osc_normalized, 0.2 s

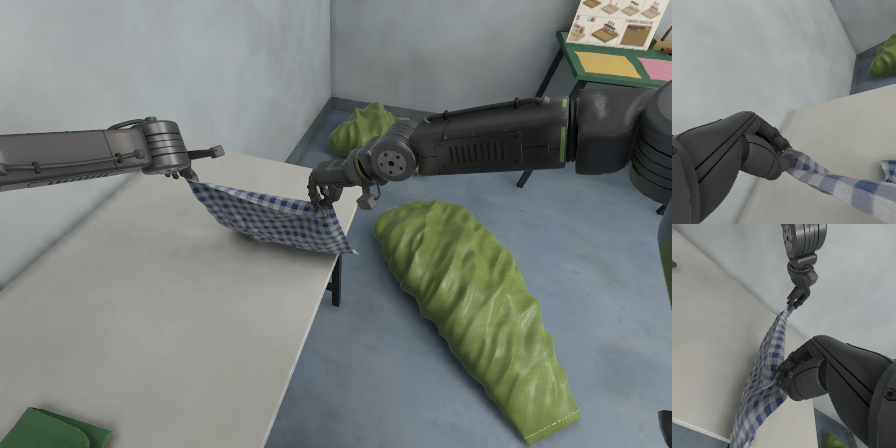R 549 27 1041, 8 16 -98, 44 88 18, 0, tips 12 43 101, 18 48 106, 3 48 106, -11 40 102, -24 42 92. L 642 319 1041, 20 11 -97, -85 -47 -23, 0, tips 14 -37 102, 17 -48 106, 4 -45 103, -11 -42 103, -23 -43 92. Base. Head 0 49. Camera 133 1 1459, 66 0 -75, 0 -100 0

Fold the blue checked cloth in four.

[-0.005, 0.002, -0.003, 0.000, 0.000, 0.000, 1.00, 0.000, 0.000, 0.000, 0.000, 0.000, 0.000, 0.000, 0.000, 0.000, 0.000, 0.000, 0.000, 0.000, 0.000, 0.000, -0.006, 0.001, -0.004, -0.003, 0.002, 0.001, 1.00, 0.000, 0.000, 0.000, 0.000, 0.000, 0.000, 0.000, 0.000, 0.000, 0.000, 0.000, 0.000, 0.000, 0.000, 0.000, 0.000, 0.000, 0.000, 0.000, 0.000]
